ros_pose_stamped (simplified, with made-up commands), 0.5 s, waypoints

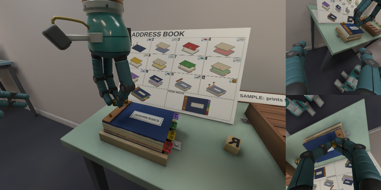R 398 91 118, 1 0 -100, 61 79 0, 5, tips 0 -12 145, 12 10 146, -12 11 146. L 362 315 106, 52 -73 -44, -71 -66 26, 126, tips 0 75 145, 12 -74 147, -12 -74 147. Base. Head 6 27. Camera 197 10 231, 89 10 -45, 11 -99 0
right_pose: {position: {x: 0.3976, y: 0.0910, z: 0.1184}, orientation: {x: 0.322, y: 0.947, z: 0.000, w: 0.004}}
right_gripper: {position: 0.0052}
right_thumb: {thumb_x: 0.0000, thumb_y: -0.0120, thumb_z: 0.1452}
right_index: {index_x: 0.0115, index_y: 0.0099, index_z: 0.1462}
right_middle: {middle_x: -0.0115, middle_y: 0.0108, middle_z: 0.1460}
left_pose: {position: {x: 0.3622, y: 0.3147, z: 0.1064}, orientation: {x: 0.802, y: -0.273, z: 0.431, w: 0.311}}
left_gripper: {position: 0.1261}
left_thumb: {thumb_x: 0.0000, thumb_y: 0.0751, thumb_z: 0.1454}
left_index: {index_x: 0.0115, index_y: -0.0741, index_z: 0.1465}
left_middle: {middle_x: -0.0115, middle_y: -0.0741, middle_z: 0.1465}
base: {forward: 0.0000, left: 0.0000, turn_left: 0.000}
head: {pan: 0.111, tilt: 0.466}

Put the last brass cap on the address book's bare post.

right_pose: {position: {x: 0.3988, y: 0.1112, z: 0.1138}, orientation: {x: 0.322, y: 0.947, z: 0.004, w: 0.003}}
right_gripper: {position: 0.0000}
right_thumb: {thumb_x: 0.0000, thumb_y: -0.0036, thumb_z: 0.1419}
right_index: {index_x: 0.0115, index_y: 0.0035, index_z: 0.1438}
right_middle: {middle_x: -0.0115, middle_y: 0.0041, middle_z: 0.1433}
left_pose: {position: {x: 0.3622, y: 0.3146, z: 0.1065}, orientation: {x: 0.802, y: -0.273, z: 0.431, w: 0.312}}
base: {forward: -0.0002, left: -0.0001, turn_left: 0.000}
